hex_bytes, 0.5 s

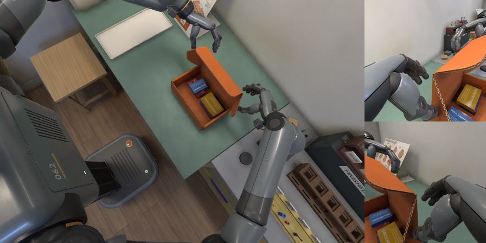R 263 622 235, -44 83 35, 38 -17 91, 58, tips 17 9 124, 27 84 125, 6 84 125, -16 84 121. L 124 623 442, 17 82 -54, -98 18 -3, 59, tips 17 -9 124, 27 -84 125, 6 -84 125, -16 -85 121. Base. Camera 1595, 5 97 23, 100 -6 0

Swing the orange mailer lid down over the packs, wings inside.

8D88538A97D07E77D56518038057F38008008008008008008008008008E07AF8A98237E5823644800800800800800800800800800800800800800800800
